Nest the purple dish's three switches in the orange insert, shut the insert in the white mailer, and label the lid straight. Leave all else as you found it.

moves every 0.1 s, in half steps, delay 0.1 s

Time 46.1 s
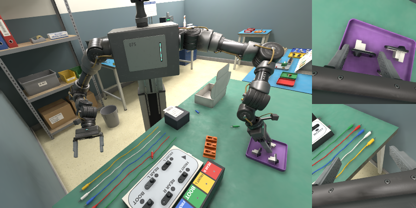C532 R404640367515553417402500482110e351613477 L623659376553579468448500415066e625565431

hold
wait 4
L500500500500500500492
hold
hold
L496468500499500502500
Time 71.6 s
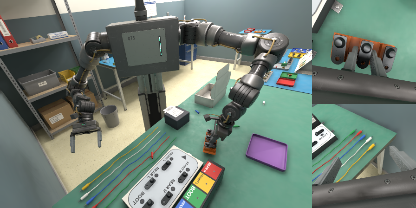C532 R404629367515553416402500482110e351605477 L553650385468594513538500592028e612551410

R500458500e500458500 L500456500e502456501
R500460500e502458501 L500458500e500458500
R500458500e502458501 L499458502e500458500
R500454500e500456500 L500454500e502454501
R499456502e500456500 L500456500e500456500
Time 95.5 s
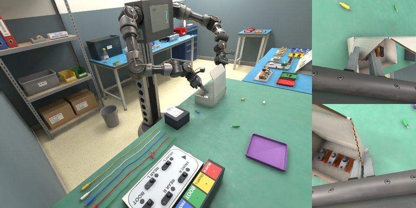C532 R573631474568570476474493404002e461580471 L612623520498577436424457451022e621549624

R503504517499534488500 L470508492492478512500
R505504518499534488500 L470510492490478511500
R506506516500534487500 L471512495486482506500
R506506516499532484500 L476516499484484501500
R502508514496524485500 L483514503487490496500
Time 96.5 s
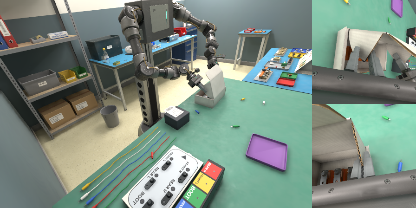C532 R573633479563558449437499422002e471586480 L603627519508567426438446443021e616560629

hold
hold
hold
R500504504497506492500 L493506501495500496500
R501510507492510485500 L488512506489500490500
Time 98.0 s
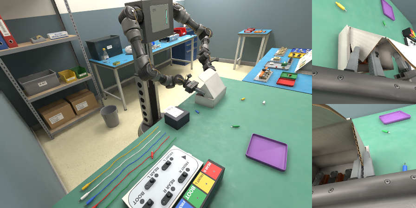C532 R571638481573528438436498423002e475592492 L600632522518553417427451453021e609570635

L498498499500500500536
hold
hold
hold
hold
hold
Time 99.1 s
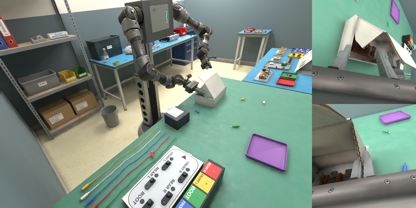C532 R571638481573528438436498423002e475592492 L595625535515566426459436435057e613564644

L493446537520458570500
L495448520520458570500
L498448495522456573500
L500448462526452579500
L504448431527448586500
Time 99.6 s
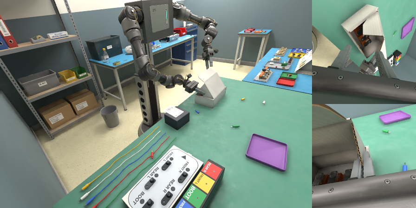C532 R571638481573528438436498423002e475592492 L594612537493581441528445421057e621550635

L507446408528446589500
L505468398523454576500
L500506395518466555500
L493544423514480536500
L487562467511492523500
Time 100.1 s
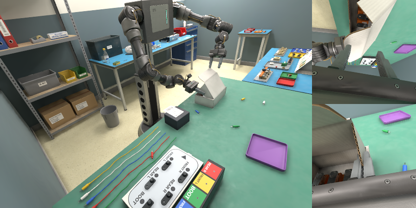C532 R571638481573528438436498423002e475592492 L595607515466579449573489433057e619547613

L490570497510498516500
L500570504512500512500
L507554499509500509500
L505532498505500503500
hold
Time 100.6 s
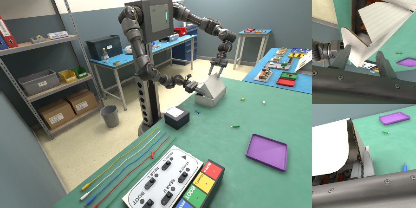C532 R571638481573527438436498423002e475593492 L594621512455578456575506434058e613552601

hold
hold
L504508502492502489483
L504512500485502481500
L504514502479502474500
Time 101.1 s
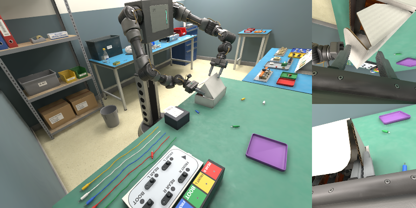C532 R571638481573528438436498423002e475592492 L594623512459578453575499434047e613554604

L504510500479500474500e507518546
L501508503
L501506503495500493497
hold
hold
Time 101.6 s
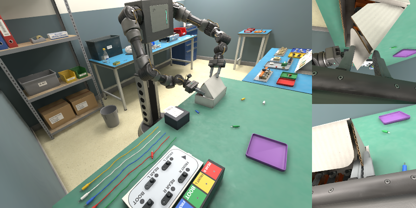C532 R571638481573527438436498424002e475592492 L594623512468577445574484435040e614556610

R500498500500500500511
hold
hold
R500500500
R496500505
R472490526498500499500
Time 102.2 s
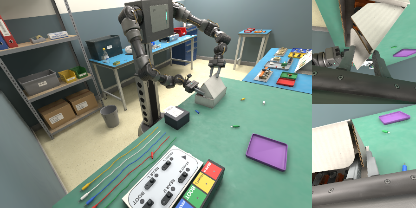C532 R571638481573527438436498424013e475592492 L594623512468577445574484435040e614556610

R444478546e449526527
R431466538504498506500e420522510
R430456511511494514500e408502475
R439450479520488523500e416468426
R445450467525484527500
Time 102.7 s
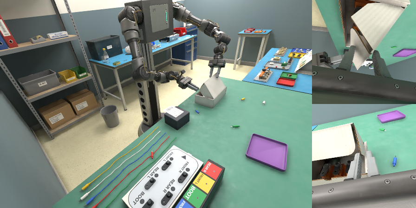C532 R557630488573536442438498421013e457593488 L594623512468577445574484435040e614556610

R468464474517488519500
R487486489
hold
R502500501
R493500497504504497531 L501506503499500497500
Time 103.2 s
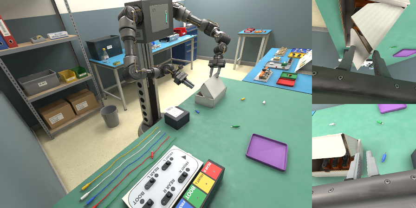C532 R551624483572549451444499417013e451587478 L594623512468577445574484435040e614556610

R460508481526524484500 L495516506493500488500
R424516465551544469500 L490528511483500476500
R401520457562556459500 L487536514478500472500
R399518456563558457500e418482491 L487536514476500471500
R400520454561560456500e423476489 L488536512476500471500
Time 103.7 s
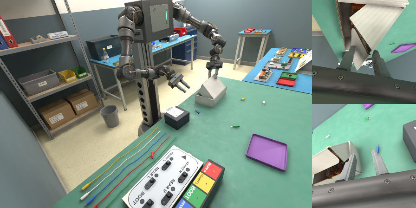C532 R538627478568551447428533439043e439586479 L592627514477574437571468437039e613562618

R401522452561562456500 L490538511475500473500
R400522454559562455500 L491538509475500473500
R399520456558562453500 L493536510477498473500
R401520457555564451500 L497524507485498481500
R406520459550560456500
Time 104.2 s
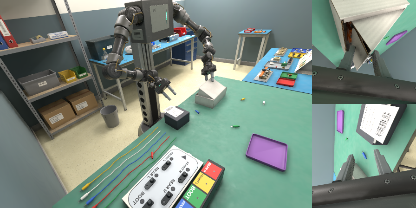C532 R511632466559555441437577509044e419578476 L589636516493563422559440447039e606573629

R440512473532540471500e468470489
R477504489512516488500
hold
hold
hold
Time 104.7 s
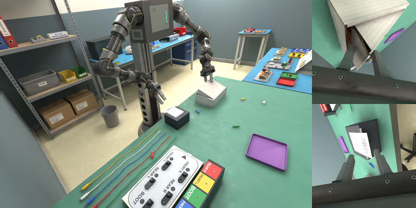C532 R498634461554557438463582543044e411572474 L589637516496560420558436449039e605575631

hold
R505510494 L499502502511500510505
R511522487 L496500503519500520500
R514528485500498500500 L495500502525500527500
R513524486 L494502504525500527500
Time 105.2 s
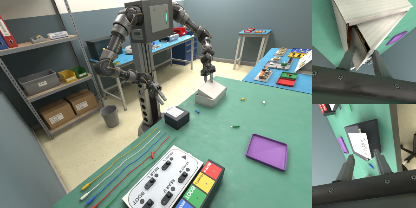C532 R499636460554557438463582543044e412572474 L588637517492565424562444445041e606573629

R511516486 L493504505525500527500
R512510484 L490510511525500527500
R514504485 L489522513525500526500
R513498486 L491532514523500522500
R514496485 L493538510515500516500
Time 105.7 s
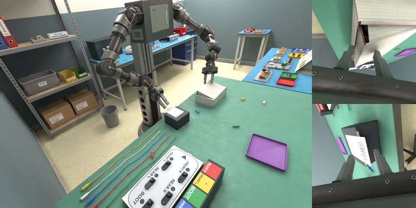C532 R503640455554557438462582543044e415572472 L587640519474576441572475436045e609568619

R512496484 L497538507507500508500
L498526504503500504500
R503498499
hold
hold
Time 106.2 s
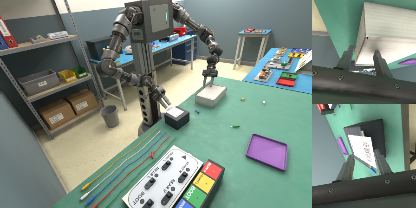C532 R505640453554557438462582543044e416571471 L586645520469577444574482435045e607569617

hold
hold
R500500500500500500460
R500500500500500500460
R500500500500500500460
R503500499500500500460
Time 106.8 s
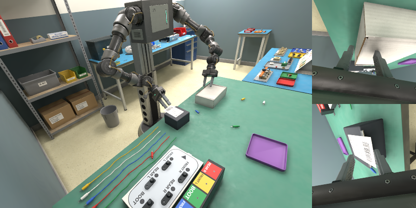C532 R505640453554557438462582543041e416571471 L586645520470577444574482435045e607569617

hold
hold
hold
hold
R501504498
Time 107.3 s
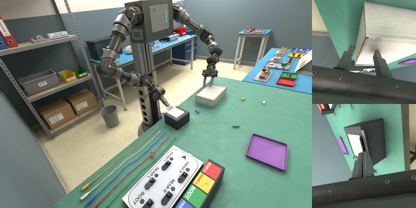C532 R505639453554557438463582543000e416571471 L586645520469577444574482435045e607569617

hold
hold
R495452506
R497402516
R524398538502498501500
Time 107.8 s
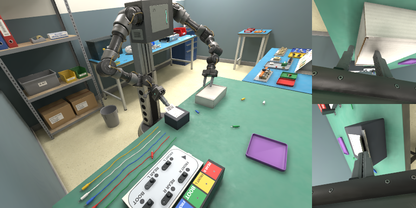C532 R504633454554557438462582543000e414569470 L586645520469577444574482435044e607569617

R565428554500496500500
R602464565500496500500e573604569
R619488566500496500500e586626611
R621500567500496500500e596622633
R617502566500496500500e604600635
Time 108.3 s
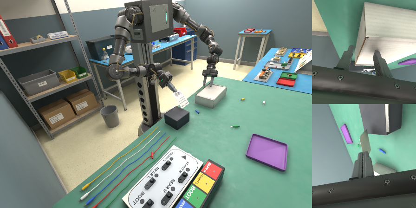C532 R522620466556557440461582542000e426586482 L586645520469577444574482435044e607569617

R618502564500496500500e612576632
R623500566500496500500e619552617
R622500565500496500500e618532606
R623500566500496500500e616514587
R621502567500494500500e611500569
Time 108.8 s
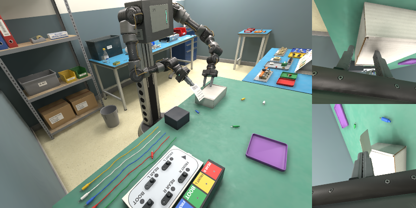C532 R556621484558558443459582541000e461604518 L586645520469577444574482435045e607569617

R622500565e610488553
R620502565500494500500
R614500564
R573500542500496500500
R526500515
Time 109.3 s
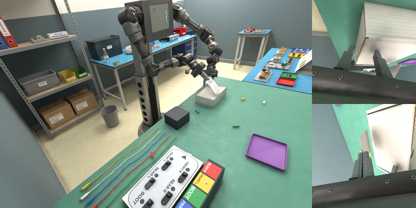C532 R586621501560558445458582539000e486600530 L586645520469577444574482435045e607569617

hold
hold
hold
hold
R503502499
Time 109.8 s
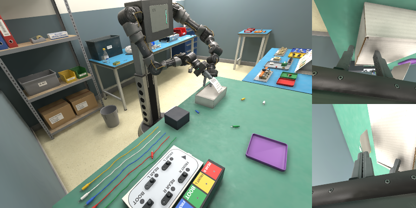C532 R587621501561557445457582539000e486600530 L586645520469577444574482435045e607569617

hold
hold
hold
hold
R493518505 L510484494500494504469
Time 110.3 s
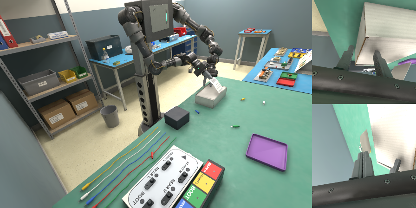C532 R587621501561557445457582539000e486600530 L586645520469577444574482435045e607569617

R482536514 L522464482500486509500
R475544519 L542458463494472517500e508488497
R477540520500502500500 L555470451490462524500
R478542518 L563480444490456526500
R483546516 L560484440490456526500
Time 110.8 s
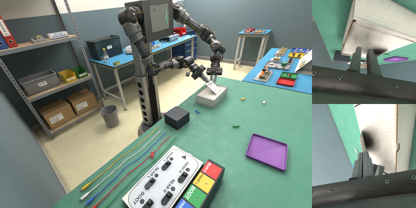C532 R583630505560558445458582539000e481601532 L595638512472570434588491453014e608568616

R489550510 L535496441491468518500
R492548507 L507506444495482511500
R494530504 L485512448498492504500
R497510501 L479512456
L486508473
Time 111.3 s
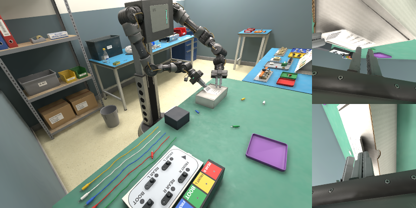C532 R580640507560558445458582539000e477603534 L599639497478564426596500472014e601572605

L495504491
hold
hold
hold
R500500500
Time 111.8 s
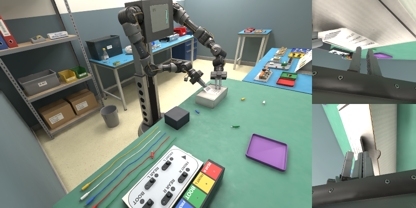C532 R580640507560558444458582539000e477603534 L598639496479564426596500472014e600572604

hold
R500498500
hold
hold
hold
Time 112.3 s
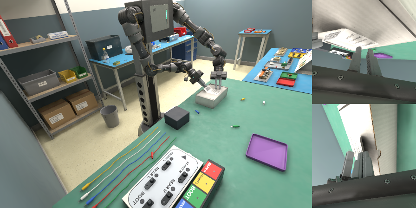C532 R580639507560558445458582539000e477603534 L598639496479564426596500472014e600572604

R500500500500498500514 L500516500
L500530500
R500500500500500500500 L498526499
R499500502
R496496503
R490488506
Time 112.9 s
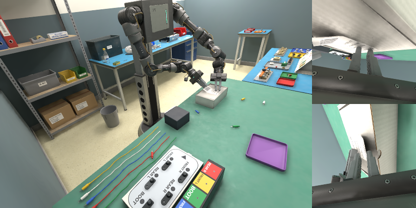C532 R580639507560558445458582539014e477603534 L598642495479564426596500472014e598573602

R472474511
R453462510
R435452493
R428448474e446512492 L495508506
R426446464e440512518 L469510523
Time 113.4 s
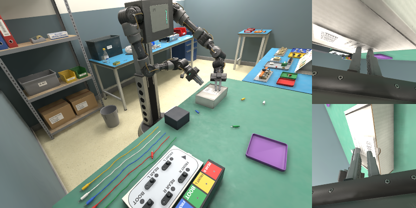C532 R569630508560558445457582539014e467605534 L598642495479564426596500472014e598573602

R430448462e444508533 L444510542
R454464476 L426510556
R483486489 L435512551
L483510512
L540506473
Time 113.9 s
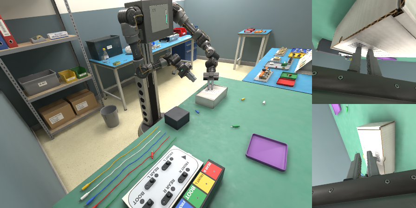C532 R558621503560558445457582539014e459606538 L585643505479563426596500472014e597580615

L571506450
L573504451
L551504469
L523500489
L508484506
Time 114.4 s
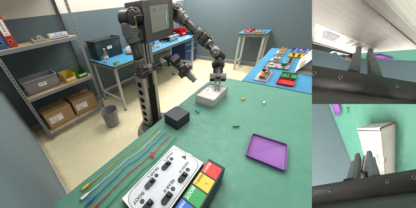C532 R558622502560558445457582539014e459606538 L598642495478564426596500472014e598573602

L506466514
L506468512e522486524
hold
hold
hold
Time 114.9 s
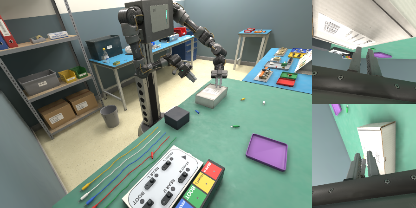C532 R558622502560558445457582539014e460606538 L600638497479564426596500472014e602571606

L500500500
hold
R495492496500500500540e497500510 L506484525500500500540
R485478486500500500540e494500522 L515454565500500500540
R477466478500500500540e492498530 L523430600500500500540
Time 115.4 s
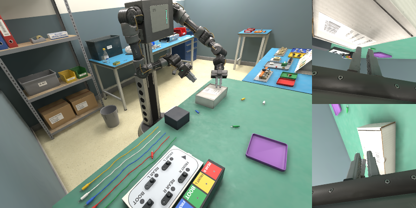C532 R558621502560558445457582539014e459606538 L600637498479564426596500472014e603571607

R476462477500500500540e494498535 L525420614500500500540
R476462477500500500540e499498530 L525422614500500500540
R474464472500500500540e501498525 L525424610499502502540
R480472477500500500540e504498520 L518442582499502502538
R491486487500500500533 L509470542
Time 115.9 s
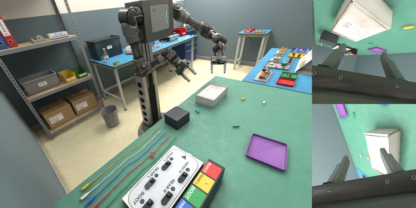C532 R551611495560558445457581539084e459605547 L607616528479564426596500472093e615562642

hold
L500500500
hold
hold
hold
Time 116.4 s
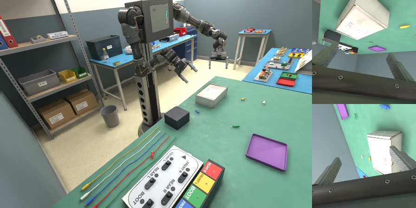C532 R550610494560558445457581539110e459605547 L608614531479564426596500472110e615561643

hold
hold
R498500499 L499500497
hold
hold
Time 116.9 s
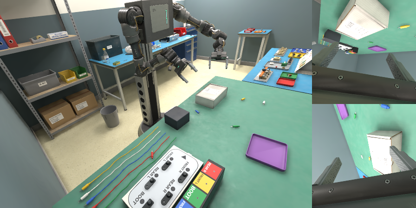C532 R550610494560558445457581539110e459605547 L607614531478564426596500472110e615561643

hold
hold
hold
hold
R500500500
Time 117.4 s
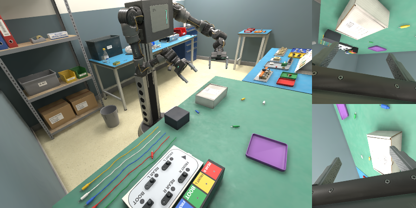C532 R550610494560558445457581539110e459605547 L607614531478564426596500472110e615561643

done
